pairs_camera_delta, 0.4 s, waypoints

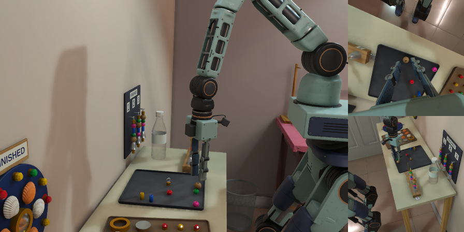R 81 183 1098, -4 97 23, 48 22 -85, 34. Base. Camera 499, 4 -97 -24

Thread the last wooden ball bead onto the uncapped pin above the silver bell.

position x=-2 y=+30 z=+7 | base forward=+0 left=+0 turn_left=+0.0
